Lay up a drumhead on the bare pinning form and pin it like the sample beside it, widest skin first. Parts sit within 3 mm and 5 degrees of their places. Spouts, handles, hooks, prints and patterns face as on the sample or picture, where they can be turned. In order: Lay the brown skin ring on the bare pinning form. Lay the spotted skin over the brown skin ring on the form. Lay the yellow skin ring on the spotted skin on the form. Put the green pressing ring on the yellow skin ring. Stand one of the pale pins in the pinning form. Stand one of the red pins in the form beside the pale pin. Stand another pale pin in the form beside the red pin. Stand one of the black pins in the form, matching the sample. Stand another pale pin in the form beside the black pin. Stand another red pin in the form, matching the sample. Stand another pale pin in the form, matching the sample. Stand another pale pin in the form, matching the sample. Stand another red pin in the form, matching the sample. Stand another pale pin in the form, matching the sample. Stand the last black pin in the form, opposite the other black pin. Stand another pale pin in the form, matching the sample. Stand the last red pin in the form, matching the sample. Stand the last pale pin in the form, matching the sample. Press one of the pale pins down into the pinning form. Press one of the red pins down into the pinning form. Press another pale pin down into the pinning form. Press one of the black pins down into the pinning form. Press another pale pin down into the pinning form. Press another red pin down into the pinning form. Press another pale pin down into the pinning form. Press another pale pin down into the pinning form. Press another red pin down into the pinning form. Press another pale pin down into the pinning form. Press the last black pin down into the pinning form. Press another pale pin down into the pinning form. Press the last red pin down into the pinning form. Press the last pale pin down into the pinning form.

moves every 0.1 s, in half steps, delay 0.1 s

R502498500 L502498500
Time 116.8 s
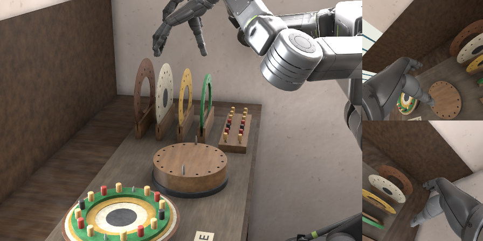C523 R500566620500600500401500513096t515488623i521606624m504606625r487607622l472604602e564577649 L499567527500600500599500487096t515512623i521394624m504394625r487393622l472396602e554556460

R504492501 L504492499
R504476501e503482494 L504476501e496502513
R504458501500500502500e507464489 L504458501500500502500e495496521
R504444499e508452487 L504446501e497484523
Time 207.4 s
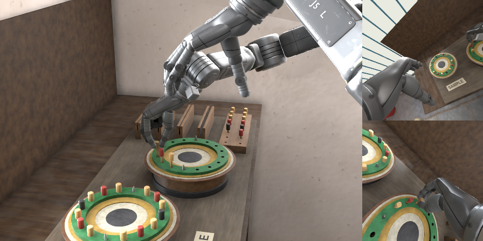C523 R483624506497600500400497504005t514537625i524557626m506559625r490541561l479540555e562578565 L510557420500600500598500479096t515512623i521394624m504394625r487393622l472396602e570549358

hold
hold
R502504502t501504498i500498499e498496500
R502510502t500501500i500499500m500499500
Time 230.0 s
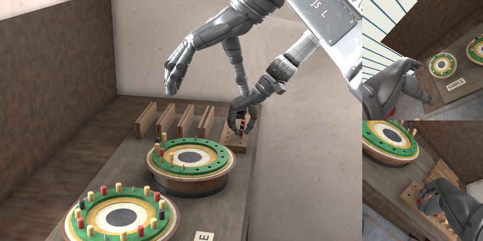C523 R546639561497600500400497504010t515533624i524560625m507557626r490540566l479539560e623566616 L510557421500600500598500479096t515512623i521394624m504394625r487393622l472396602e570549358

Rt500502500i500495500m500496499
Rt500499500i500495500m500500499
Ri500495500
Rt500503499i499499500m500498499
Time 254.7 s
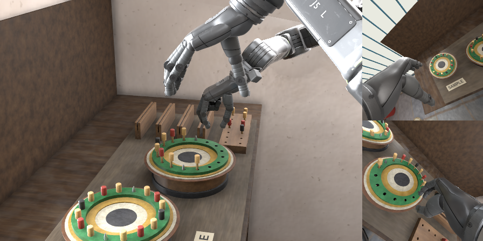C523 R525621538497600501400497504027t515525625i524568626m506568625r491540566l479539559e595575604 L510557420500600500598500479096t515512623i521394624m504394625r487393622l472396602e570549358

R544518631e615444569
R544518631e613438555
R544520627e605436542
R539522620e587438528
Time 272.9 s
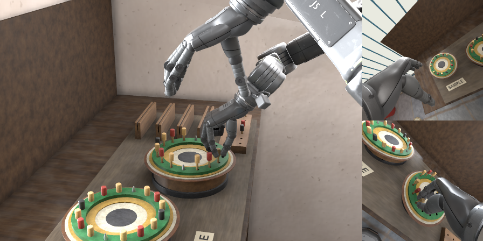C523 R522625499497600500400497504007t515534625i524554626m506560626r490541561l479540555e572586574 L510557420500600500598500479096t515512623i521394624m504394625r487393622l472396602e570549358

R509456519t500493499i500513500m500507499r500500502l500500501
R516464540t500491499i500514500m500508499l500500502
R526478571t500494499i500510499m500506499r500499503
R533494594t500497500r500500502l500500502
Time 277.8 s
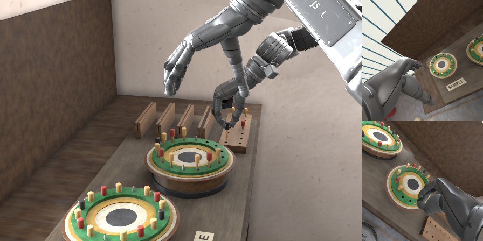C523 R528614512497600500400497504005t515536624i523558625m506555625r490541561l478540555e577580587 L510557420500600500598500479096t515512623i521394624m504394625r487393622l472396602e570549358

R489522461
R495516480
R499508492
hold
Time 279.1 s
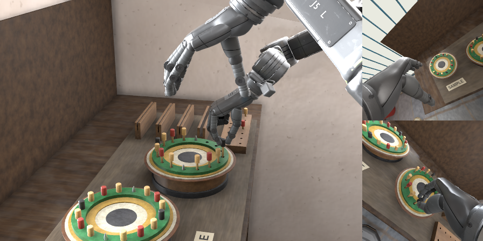C523 R526622506497600500400497504005t515536624i523558625m506555625r490541561l478540555e575584581 L510557420500600500598500479096t515512623i521394624m504394625r487393622l472396602e570549358

R502518502
hold
R500502502500500500500
Re496494501
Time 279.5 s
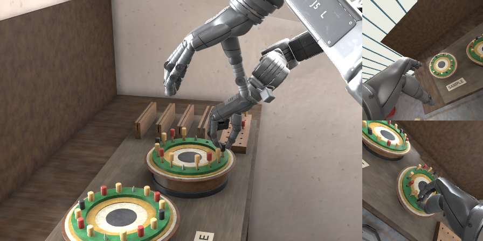C523 R526624506497600500400497504005t515536624i523558625m506555625r490541561l478540555e576585581 L510557420500600500598500479096t515512623i521394624m504394625r487393622l472396602e570549358

hold
hold
hold
R502506502t500503500i500498500m500499500
R502510502t500499500i500499500m500499500
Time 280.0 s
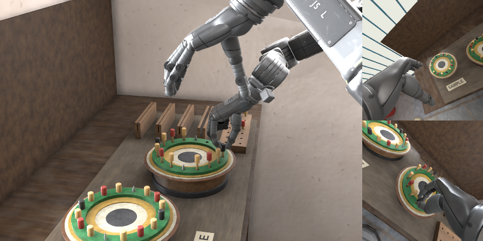C523 R526624506497600500400497504005t515536624i523558625m506555625r490541561l478540555e576585581 L510557420500600500598500479096t515512623i521394624m504394625r487393622l472396602e570549358

R502506502i500501500m500501500
R500492502t500498500i500502500m500503500
R500474502t500498500i500503500m500504500
R501460504t500497500i500503500m500504500
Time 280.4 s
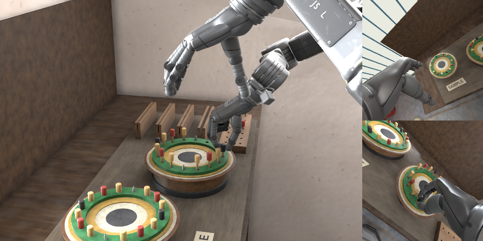C523 R526625506498600501400498504009t515534625i524560626m506556625r490541561l478540555e575585581 L510557420500600500598500479096t515512623i521394624m504394625r487393622l472396602e570549358

R505458520t500492500i500508500m500510500r500500502l500500501
R510464543m500510500l500500502
R516476572i500505500r500500503e539472563
R520490598l500500502e564468584
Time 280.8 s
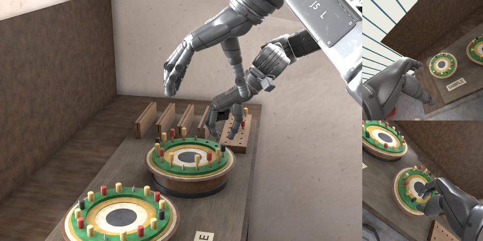C523 R527617512497600500400497504024t515527625i524567626m506566625r490541562l478540557e579580588 L510557420500600500598500479096t515512623i521394624m504394625r487393622l472396602e570549358

R522502618r500500502e588464595
R525512626r500500502e604460593
R526514630l501500501e613450585
R526516632r500499501
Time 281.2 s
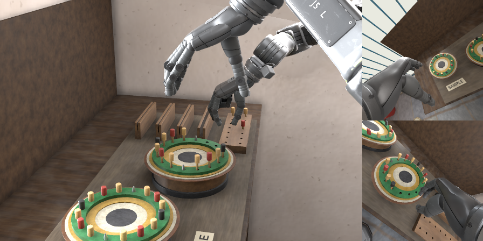C523 R532618536497600500400497504027t515526625i524568626m506568625r490541565l478540558e599572607 L510557421500600500598500479096t515512623i521394624m504394625r487393622l472396602e570549358

R524514632r500499501
R526516632l500499501
R527516634
R524516632
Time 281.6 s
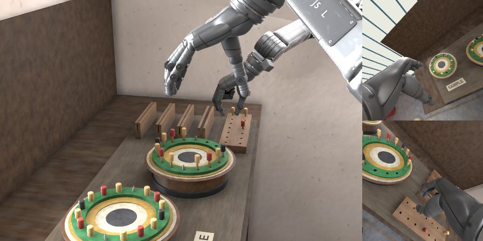C523 R537622564497600500400497504027t515526625i524568626m506568625r490540566l479540559e622559618 L510557421500600500598500479096t515512623i521394624m504394625r487393622l472396602e570549358

R522514630
R524516630
R523518624
R522522614
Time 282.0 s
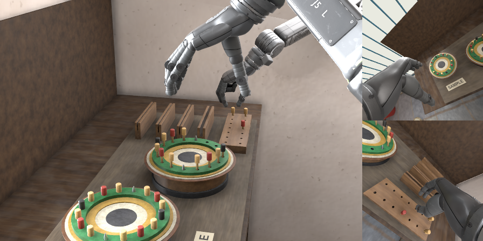C523 R542625591497600500400497504027t515526625i524568626m506568625r490540566l479539560e636548619 L510557421500600500598500479096t515512623i521394624m504394625r487393622l472396602e570549358

R517528593
R511534567
R507532539
R503522522
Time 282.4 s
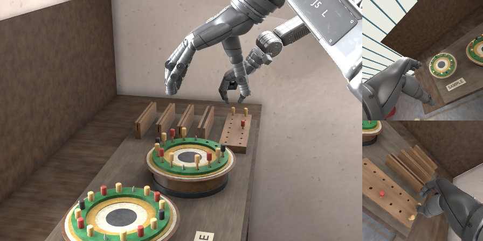C523 R545632609497600500400497504027t515526625i524568626m506568625r490540566l479539560e638546619 L511557421500600500598500479096t515512623i521394624m504394625r487393622l472396602e570549358

R501510508
hold
hold
hold
hold
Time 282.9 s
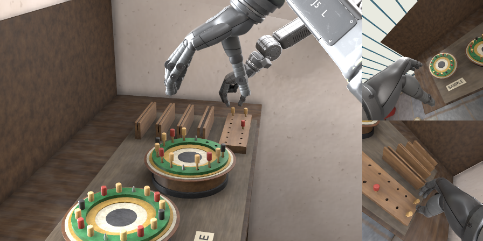C523 R545634611497600500400497504027t515526625i524568626m506568625r490540566l479539560e638547619 L510557421500600500598500479096t515512623i521394624m504394625r487393622l472396602e570549358

R497498496
hold
R497498496
hold
hold
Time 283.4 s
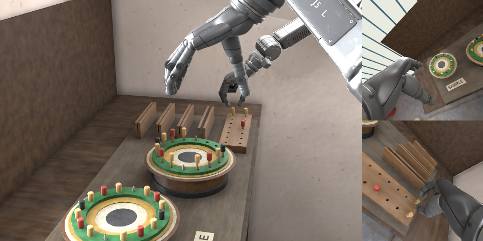C523 R545634610497600500400497504027t515526625i524568626m506568625r490540566l479539560e637547619 L510557421500600500598500479096t515512623i521394624m504394625r487393622l472396602e570549358

hold
R500514500t500507500i500494500m500495500
R500526500
R500526500i500493500m500495500
R500516500t500506499i500493499m500495500
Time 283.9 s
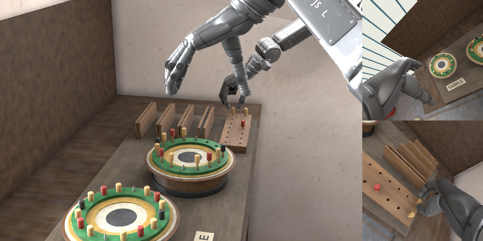C523 R545637610497600500400497504017t515532625i524563626m506564625r490540566l479539560e636549619 L510557421500600500598500479096t515512623i521394624m504394625r487393622l472396602e570549358

Rt500505500i500493500m500495500
Rt500505500i500494500m500495500
Rt500504500i500495500m500495500
Rt500501500i500495500m500499500
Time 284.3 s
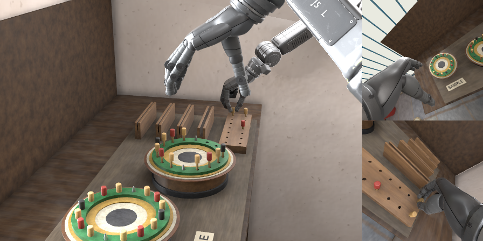C523 R545639610497600500400497504007t515536625i524556626m506559626r490540566l479539560e636549619 L510557421500600500598500479096t515512623i521394624m504394625r487393622l472396602e570549358

Rt500506498i499497499m500498499r500500499l500500499
Rr500500497l500500498
Rt501508498i499497499m500496499l501500497
Rr500500497
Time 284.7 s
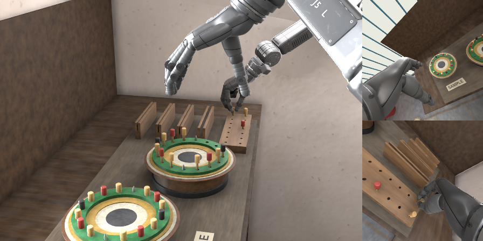C523 R545639610497600500400497504005t515537625i524555626m506559626r490540564l478539558e636549619 L510557421500600500598500479096t515512623i521394624m504394625r487393622l472396602e570549358

R500486498
R500472498i499496498m500496498r500501498l500501498
R500450498
R499436492
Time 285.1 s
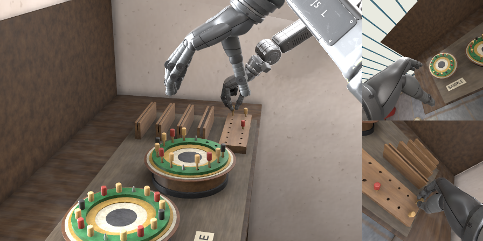C523 R545635610497600500400497504004t515537625i524554626m507558626r491540562l479540556e637547619 L510557421500600500598500479096t515512623i521394624m504394625r487393622l472396602e570549358

R492430469
R488436439
R481440408
R476448388
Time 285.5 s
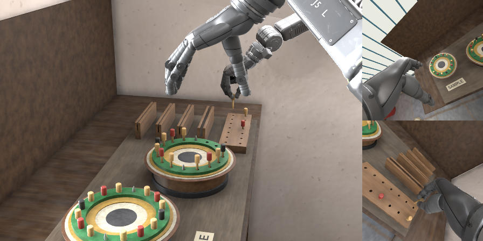C523 R543622602497600501400497504004t515537625i524554626m507558626r491541561l479540555e639545619 L511557421500600500598500479096t515512623i521394624m504394625r487393622l472396602e570549358

R473458377
R473470375e437542501
R472482371e419550495
R472490371
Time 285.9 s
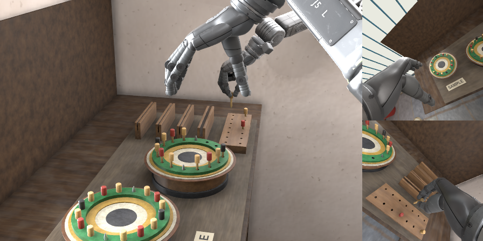C523 R538614576497600500400497504004t515537625i524554626m507558626r491541561l479540555e626553619 L511557421500600500598500479096t515512623i521394624m504394625r487393622l472396602e570549358

R474496370
R474498368498498500500
R474498368i499498499r499501499
R474498370500500500500e380556432
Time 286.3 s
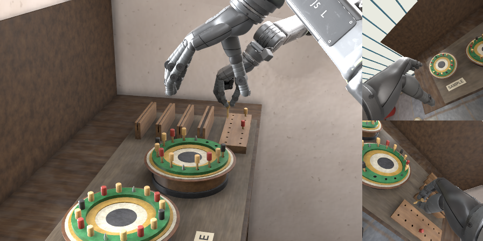C523 R533613549497600500400497503004t515537625i524554626m507558626r491541561l479540555e603567611 L510557421500600500598500479096t515512623i521394624m504394625r487393622l472396602e570549358

R475500374e384548421
R478502382e397542415
R483512403e425536426
R488520429e450528442
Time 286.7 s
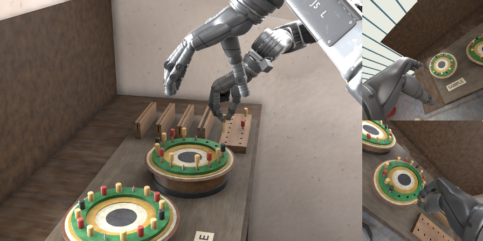C523 R528614523497600500400497504004t515537625i524555625m507558626r490541560l479540555e582576594 L510557420500600500598500479096t515512623i521394624m504394625r487393622l472396602e570549358

R494522458
R497518478
R499508492
hold
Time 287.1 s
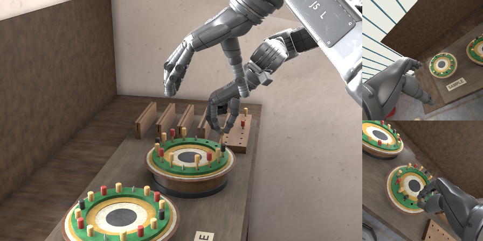C523 R526618515497600500400497504004t515537625i524555625m507558626r490541560l479540555e578580589 L510557420500600500598500479096t515512623i521394624m504394625r487393622l472396602e570549358

hold
R502498502
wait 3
R503498506
hold
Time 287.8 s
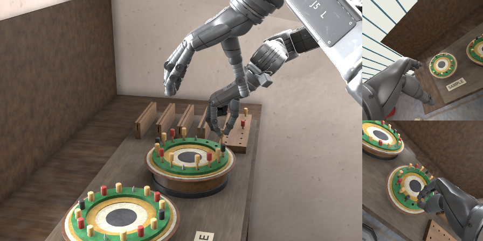C523 R526618515497600500400497504004t515537625i524555626m507558626r490541560l479540555e578580589 L510557420500600500598500479096t515512623i521394624m504394625r487393622l472396602e570549358

hold
hold
R502502502
R502504502
R503510504
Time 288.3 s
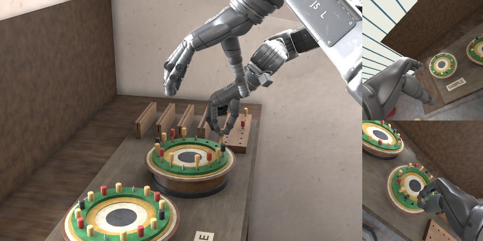C523 R526618515497600500400497504004t515537625i524555626m507558626r490541560l479540555e579580589 L510557420500600500598500479096t515512623i521394624m504394625r487393622l472396602e570549358

R503512504
R502516502
R502518502
R502518502
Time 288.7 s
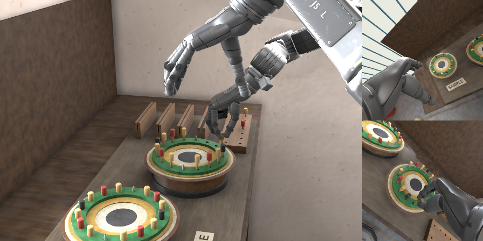C523 R526621515497600500400497504004t515537625i524555626m507558626r490541560l479540555e580581589 L510557420500600500598500479096t515512623i521394624m504394625r487393622l472396602e570549358

R500516502
R500510502
hold
R502500502
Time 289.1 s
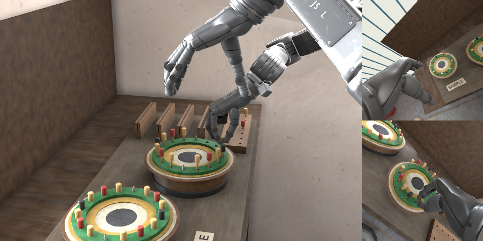C523 R526624515497600500400497504004t515537625i524555625m507558626r490541560l479540555e581582589 L510557420500600500598500479096t515512623i521394624m504394625r487393622l472396602e570549358

hold
hold
R502506502t500503499i500499500m500498499
R500510502t500501500i500500501m500500501
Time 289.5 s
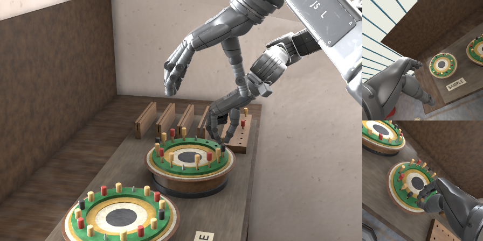C523 R526624515497600500400497504004t515537625i524555625m507558626r490541560l479540555e581582589 L510557420500600500598500479096t515512623i521394624m504394625r487393622l472396602e570549358

R500506502t500499500i500501500m500501500
R500490502t500498500i500502500m500502500
R502472502t500498499i500503499m500502499
R503458508t500497500m500503500
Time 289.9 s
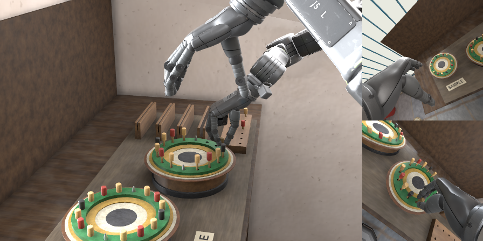C523 R526624515497600500400497504008t515535625i524556626m507560626r490541560l479540555e581582589 L510557420500600500598500479096t515512623i521394624m504394625r487393622l472396602e570549358

R509458525t500492500i500509500m500507500r500500502l500500502
R519466548t500491500i500510500m500508500r500499503e526470543
R531482580m500505500r500498503e558464567
R539498606r500499503l500500502e590462582
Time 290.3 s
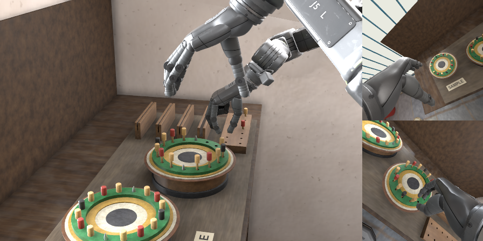C523 R529617522497600500400497504024t515528625i524565626m507567626r490541563l478540557e586576598 L510557420500600500598500479096t515512623i521394624m504394625r487393622l472396602e570549358

R545516619e615458585
R547524625r500500502e626448578
R550528630e632436567
R550528628r500500501l501499501e628428551
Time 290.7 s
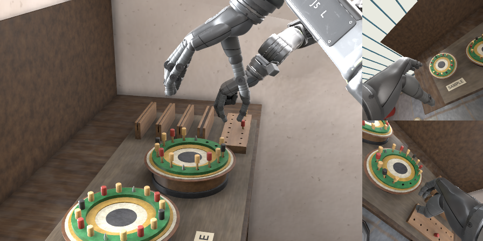C523 R538620547497600500400497504027t515526625i524568625m507568626r490540565l478540558e611566614 L510557421500600500598500479096t515512623i521394624m504394625r487393622l472396602e570549358

R547530625
R542532617
R535536594
R526540569
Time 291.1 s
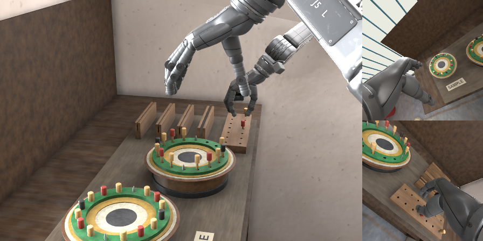C523 R547627572497600500400497504027t515525625i524568625m507568626r490540566l479539559e632552619 L511557421500600500598500479096t515512623i521394624m504394625r487393622l472396602e570549358

R516534542
R507524523
R503512510
hold
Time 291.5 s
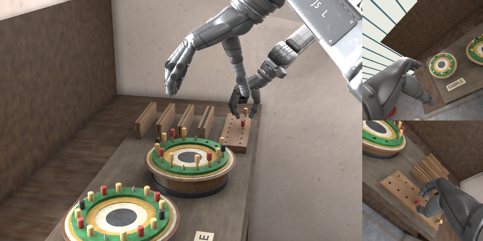C523 R550634580497600500400497504027t515525625i524568625m507568626r490540566l479539559e635551619 L510557421500600500598500479096t515512623i521394624m504394625r487393622l472396602e570549358

hold
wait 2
R498498498
R495498497
R495498497
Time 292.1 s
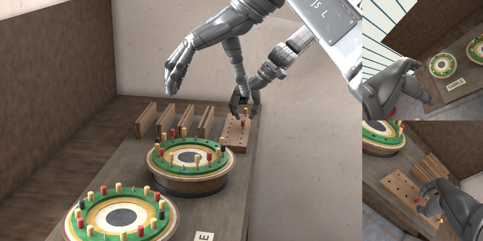C523 R550634580497600500400497504027t515525625i524568625m507568626r490540566l479539559e634551619 L510557421500600500598500479096t515512623i521394624m504394625r487393622l472396602e570549358

hold
hold
R500514500t500503500i500498500m500497500
R500528500t500506500i500495500m500494500
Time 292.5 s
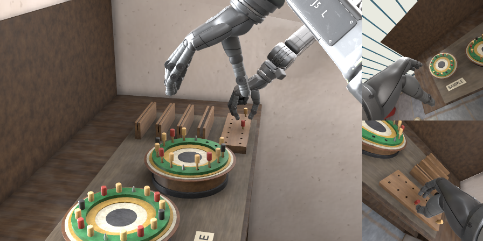C523 R550634580497600500400497504027t515525625i524568625m507568626r490540566l479539559e634552619 L510557421500600500598500479096t515512623i521394624m504394625r487393622l472396602e570549358

R500526500i500495500m500494499
R500516500t500505500i500494500m500493499
Rt500505500i500494500m500494500
R500502500t500505500i500494500m500495500
